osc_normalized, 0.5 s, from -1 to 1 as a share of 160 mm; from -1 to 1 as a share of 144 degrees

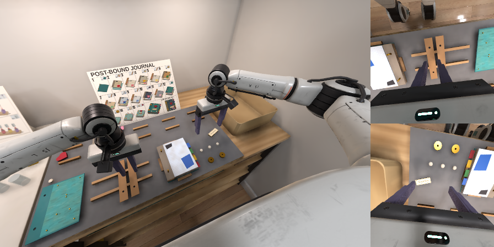R 479 -274 77, 0 0 -100, -7 100 0, 113. L 398 103 68, -1 7 -100, -6 100 7, 32. Base. Camera 145 -27 527, 64 -24 -73, -35 -94 0

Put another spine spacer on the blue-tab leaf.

[0.000, 0.000, 0.000, 0.000, 0.000, 0.000, -0.77, 0.007, -0.019, -0.095, 0.050, 0.003, 0.000, 0.44, 0.000, 0.000, 0.000]
